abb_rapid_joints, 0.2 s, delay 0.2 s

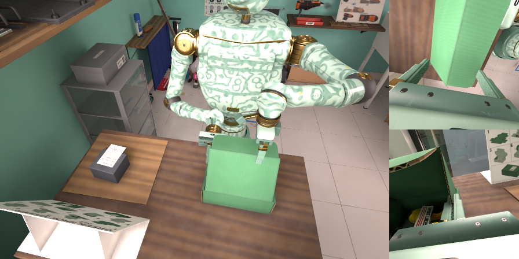R joints 16 19 -56 117 -29 -76 87, 476 -65 132, 98 4 -21, 4 -100 2, 2. L joints 101 28 -86 97 132 -116 18, 486 103 262, 1 0 -100, -100 -1 -1, 110. Torso joints 326. Base. Camera 1018 1 838, -70 -16 -70, -21 98 -1
T_ROB_R: MoveAbsJ [15.9,18.7,-56.2,116.7,-29.4,-76.0,87.2], vmax, fine, tool0;
T_ROB_R: g_MoveTo 2.1;
T_ROB_L: MoveAbsJ [100.9,28.0,-86.5,96.9,131.9,-115.8,18.3], vmax, fine, tool0;
T_ROB_L: g_MoveTo 109.7;
Set_torso [325.9];
Set_base [0.0,0.0,0.0];

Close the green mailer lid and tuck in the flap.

T_ROB_R: MoveAbsJ [15.9,18.7,-56.0,116.7,-28.9,-76.0,87.1], vmax, fine, tool0;
T_ROB_R: g_MoveTo 0.1;
T_ROB_L: MoveAbsJ [100.5,24.4,-86.7,95.1,130.7,-114.6,19.3], vmax, fine, tool0;
Set_base [0.0,-0.1,0.0];
